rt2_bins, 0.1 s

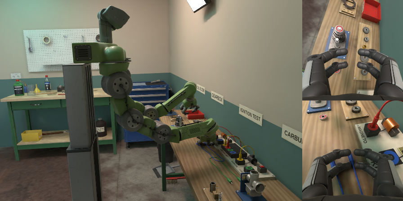R 596 171 16, 17 75 -64, 98 -22 1, 5, tips 18 -11 131, 18 10 131, -18 11 131, -18 -11 131. L 549 430 155, 13 64 -76, 96 11 25, 21, tips 18 19 131, 18 -19 131, -18 -19 131, -18 19 131. Base. Camera 147 -1241 585, 8 98 -20, 100 -8 -3

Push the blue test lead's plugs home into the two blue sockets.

0 128 128 128 128 128 128 255 128 129 128 128 127 128 128 126 128 128 129 128 128 128 128 128 128 128 212 128 128 128 128 128 128 128 128 128 128 128 128 128 128 128
